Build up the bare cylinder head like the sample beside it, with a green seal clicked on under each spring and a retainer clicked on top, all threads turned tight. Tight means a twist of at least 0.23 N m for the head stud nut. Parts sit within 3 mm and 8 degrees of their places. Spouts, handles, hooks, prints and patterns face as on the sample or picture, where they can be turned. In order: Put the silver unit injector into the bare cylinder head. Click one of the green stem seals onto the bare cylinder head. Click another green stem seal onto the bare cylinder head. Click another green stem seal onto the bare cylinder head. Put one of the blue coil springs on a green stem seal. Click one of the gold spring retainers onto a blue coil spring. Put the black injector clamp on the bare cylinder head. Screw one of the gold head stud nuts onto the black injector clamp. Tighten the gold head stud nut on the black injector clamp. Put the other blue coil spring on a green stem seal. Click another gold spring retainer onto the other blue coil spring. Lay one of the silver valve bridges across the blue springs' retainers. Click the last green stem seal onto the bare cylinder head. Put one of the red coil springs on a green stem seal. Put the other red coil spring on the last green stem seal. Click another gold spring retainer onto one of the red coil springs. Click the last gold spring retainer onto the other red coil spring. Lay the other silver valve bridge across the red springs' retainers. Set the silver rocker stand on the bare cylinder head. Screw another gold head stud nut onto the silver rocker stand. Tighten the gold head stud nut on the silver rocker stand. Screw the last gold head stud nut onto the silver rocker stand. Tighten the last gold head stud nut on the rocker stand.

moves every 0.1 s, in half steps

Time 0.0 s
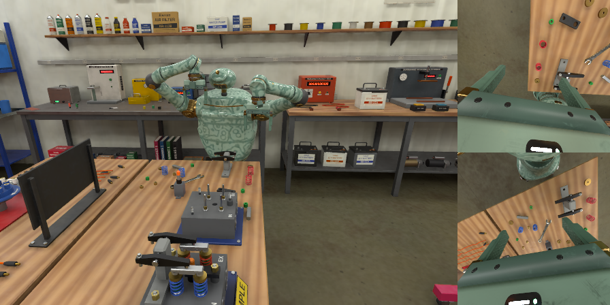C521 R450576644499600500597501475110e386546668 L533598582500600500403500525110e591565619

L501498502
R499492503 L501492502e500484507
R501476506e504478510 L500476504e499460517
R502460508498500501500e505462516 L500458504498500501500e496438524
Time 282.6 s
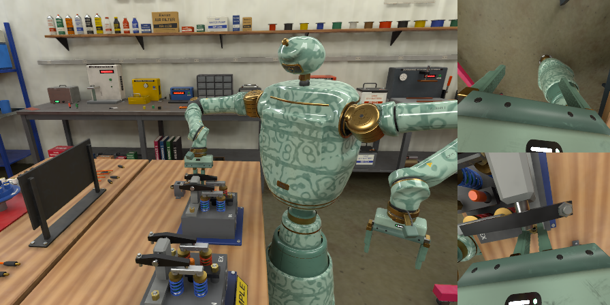C521 R465638506499598480400500507016e457570587 L606638399500600500415500553110e663541412

R500514500
R500512500
R500508500
hold
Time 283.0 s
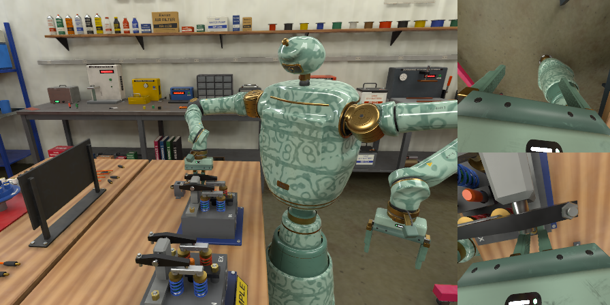C521 R466641506499598480400500507016e457570587 L606638399500600500415500553110e663541412

hold
R500500500
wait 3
R500502500500542493504
R500504500500582484500
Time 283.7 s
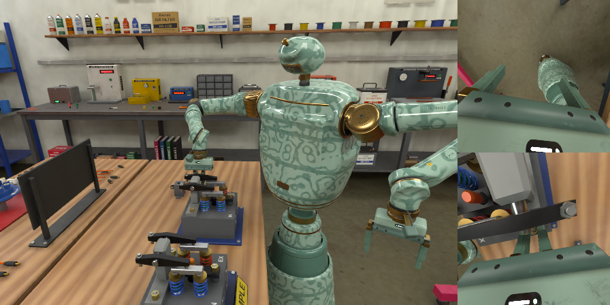C521 R466641506498598481402502517016e457571587 L606638399500600500415500553110e663541412

R500504500498602478500
R500504500498604478500
R500502500498604478500
R500502500498604478500
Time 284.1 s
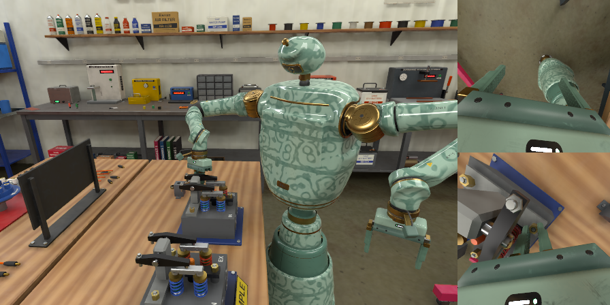C521 R466641506498598481432512572017e458573587 L606638399500600500415500553110e663541412

R500502500495604477500
R502502499496604479504e502506503
R502502499498604478500
R502502499498604478500
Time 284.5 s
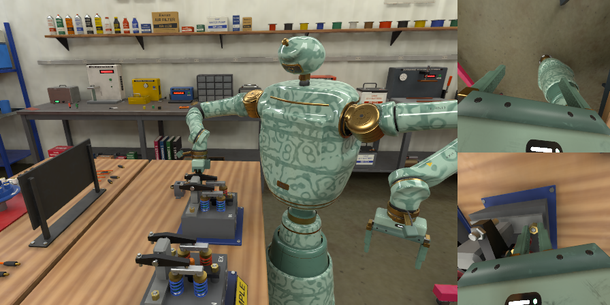C521 R466641506498598481510519598017e458575587 L606638399500600500415500553110e663541412

R502500499496604479500
R499500498496604479500
R499500498496604479500
R499500498497602480500
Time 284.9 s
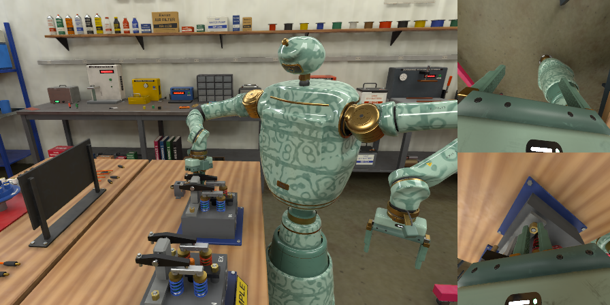C521 R466641506499598481576513563017e459578588 L606638399500600500415500553110e663541412

R499500498497602480500
R499500498497600480500e503506501
R499500498497588483500
R499500498499568487510e507520503
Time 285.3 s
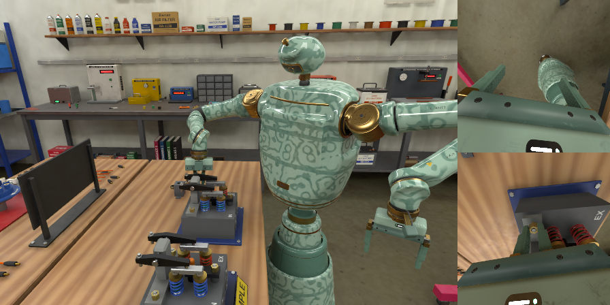C521 R466641506498598481600502499017e460580588 L606638399500600500415500553110e663541412

R499500498499538491508
R499500498500514496500
hold
R501500502
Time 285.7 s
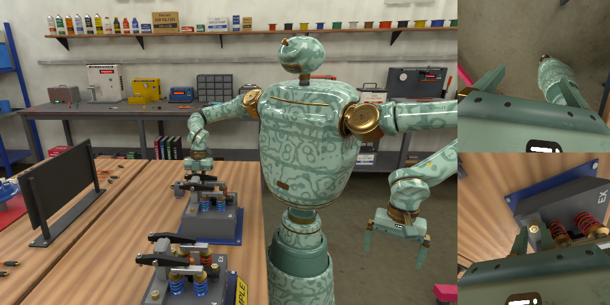C521 R465641505499598481598497482025e460582588 L606638399500600500415500553110e663541412

hold
hold
hold
R500498500501454509500
R500498500502410518500
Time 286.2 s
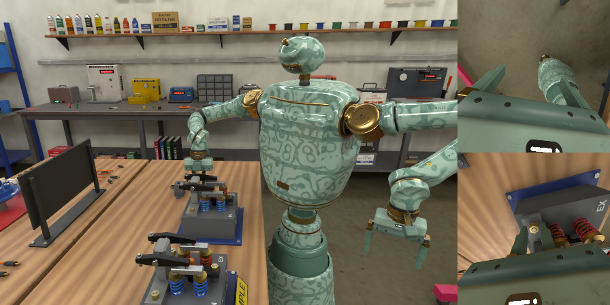C521 R465641505499598481600500493025e460582588 L606638399500600500415500553110e663541412

R500500500502390522500
R501500502500386523500
R501498502500386523500
R500498500502386522500
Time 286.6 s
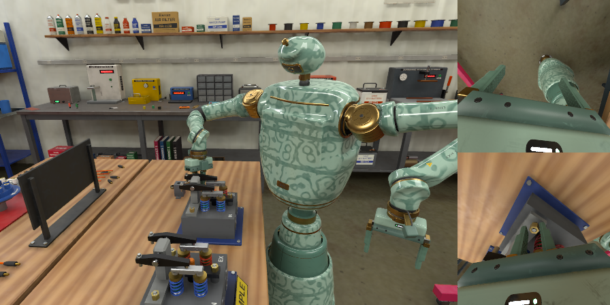C521 R465641506499598480565516574025e460579588 L606638399500600500415500553110e663541412

R500500500502388522500
R500500500502388522500
R501500502502386522500
R500500500500386523500
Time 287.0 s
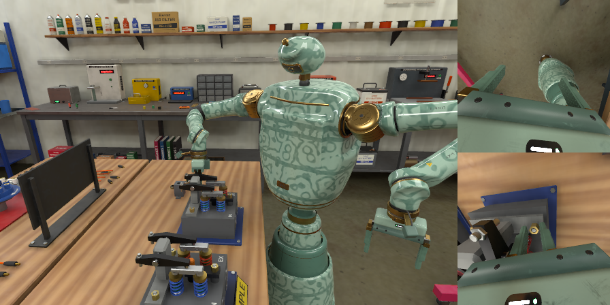C521 R465641506499598481488519597025e459577588 L606638399500600500415500553110e663541412

R500498500500388523500
R502498499500388523500e495482499
R503500501503386524500
R500500500503388524500
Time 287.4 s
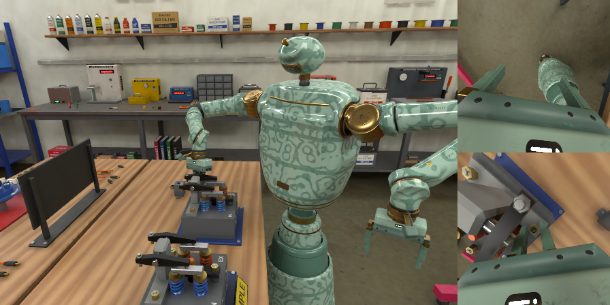C521 R465641505499598481425512565025e458574587 L606638399500600500415500553110e663541412

R500500500502386522500
R500498500502388522500
R500498500502388522500
R500498500502388522500
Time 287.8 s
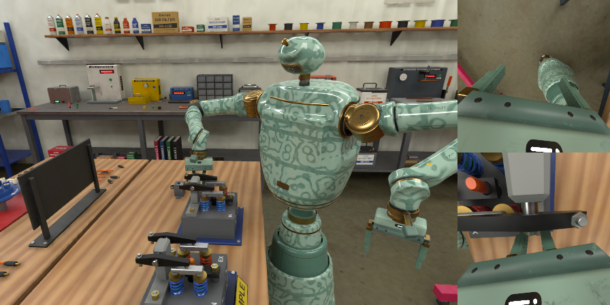C521 R465641505499598481402495480025e457572587 L606638399500600500415500553110e663541412

R501500502502386522500
R501500502502386522500e496484498
R500500500502386522500
R500498500502388522500
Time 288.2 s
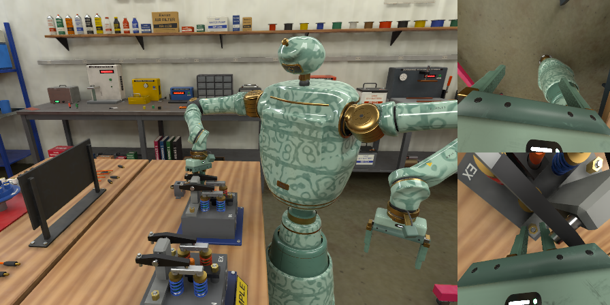C521 R465641506499598481450483415025e456570586 L606638399500600500415500553110e663541412

R501500502502388522500
R500500500501390521500
R500500500502404518500
R500498500500426516500
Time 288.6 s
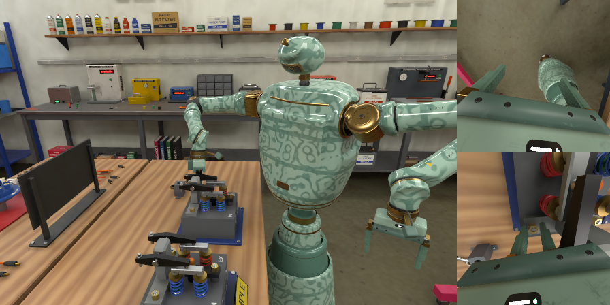C521 R465641506499598481521482404025e456568586 L606638399500600500415500553110e663541412

R502498499499458510500
R501500502499484503500
R501500502
R500500500500500500486
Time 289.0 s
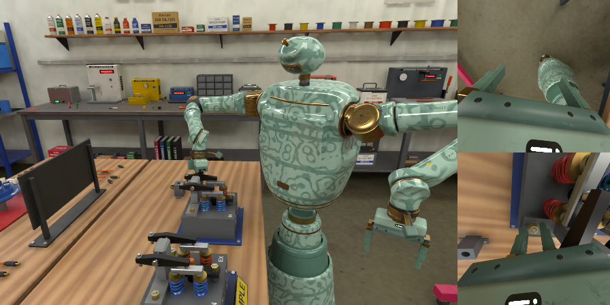C521 R465641506499598480534482408025e456568586 L606638399500600500415500553110e663541412

hold
R501498497500500500500
hold
R502498499500500500493
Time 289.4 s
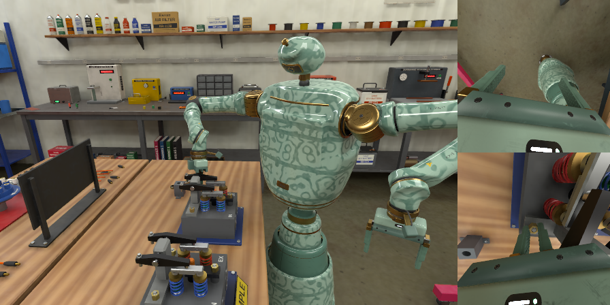C521 R465641506499598481534483407017e456567586 L606638399500600500415500553110e663541412

hold
hold
R501498497496546490500e501498502
R501498497496592482500
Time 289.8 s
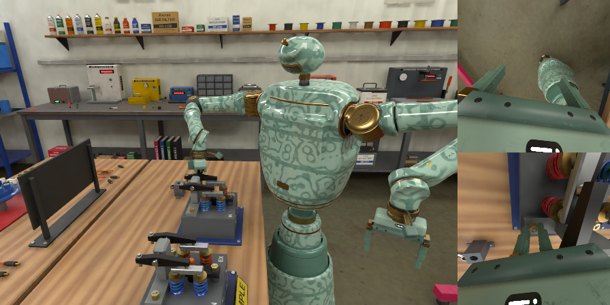C521 R465641506499598482513482402017e456567585 L606638399500600500415500553110e663541412

R501498497495612477500
R501500497495614477500
R499500498495614477500
R499500498495614477500
